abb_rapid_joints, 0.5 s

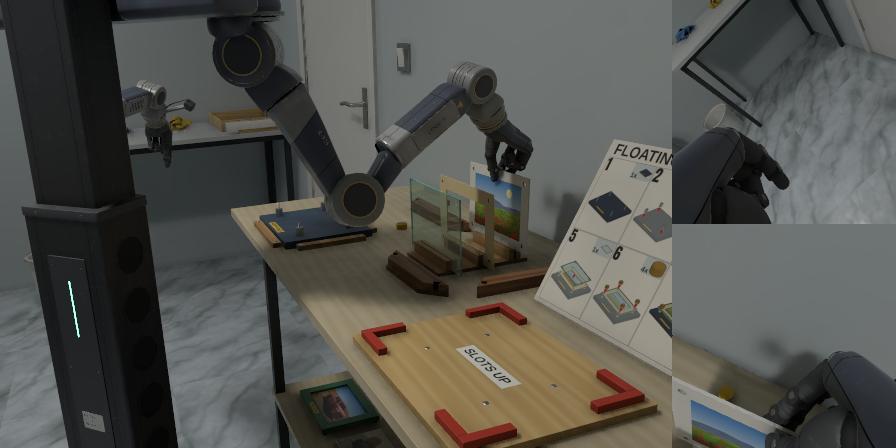R joints 72 37 -23 90 28 -86 12, 434 -558 167, 20 22 -96, 69 -72 -2, 0, tips 16 39 124, 26 50 126, 7 51 124, -10 40 61, -21 40 55. L joints 42 62 -51 48 25 -62 31, 664 467 113, 0 0 -100, -83 -56 0, 25, tips 15 -19 125, 15 -75 126, 6 -43 74, -10 -40 66, -22 -39 60. Torso joints 633. Base. Camera -875 -806 463, 87 41 -28, 41 -91 -5
T_ROB_R: MoveAbsJ [71.7,36.7,-23.0,90.2,28.2,-86.1,11.9], vmax, fine, tool0;
T_ROB_R: g_MoveTo 0.0;
T_ROB_R: Set_thumb [15.6,38.8,124.0];
T_ROB_R: Set_index [25.7,50.4,125.8];
T_ROB_R: Set_middle [7.3,51.1,124.1];
T_ROB_R: Set_ring [-9.7,40.3,61.3];
T_ROB_R: Set_little [-21.2,39.6,55.4];
T_ROB_L: MoveAbsJ [41.9,61.8,-51.3,47.6,25.2,-62.5,31.3], vmax, fine, tool0;
T_ROB_L: g_MoveTo 24.6;
T_ROB_L: Set_thumb [14.9,-19.4,124.5];
T_ROB_L: Set_index [15.3,-74.6,125.7];
T_ROB_L: Set_middle [6.3,-43.4,73.9];
T_ROB_L: Set_ring [-9.6,-39.9,65.9];
T_ROB_L: Set_little [-21.6,-38.6,59.9];
Set_torso [633.1];
Set_base [0.0,0.0,0.0];

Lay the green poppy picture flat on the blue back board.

T_ROB_R: MoveAbsJ [64.5,42.1,-23.6,90.9,26.6,-91.7,21.2], vmax, fine, tool0;
T_ROB_R: Set_thumb [19.1,69.2,108.7];
T_ROB_R: Set_index [18.8,34.5,119.2];
T_ROB_R: Set_middle [4.9,38.5,117.1];
T_ROB_R: Set_ring [-9.7,41.2,56.8];
T_ROB_R: Set_little [-21.2,40.8,52.3];
T_ROB_L: MoveAbsJ [41.8,61.9,-51.2,47.3,25.2,-62.4,31.2], vmax, fine, tool0;
T_ROB_L: g_MoveTo 24.5;
T_ROB_L: Set_thumb [14.7,-19.7,124.5];
T_ROB_L: Set_index [15.3,-74.5,125.7];
T_ROB_L: Set_middle [6.3,-43.2,73.6];
T_ROB_L: Set_ring [-9.6,-39.8,65.9];
T_ROB_L: Set_little [-21.5,-38.6,60.0];
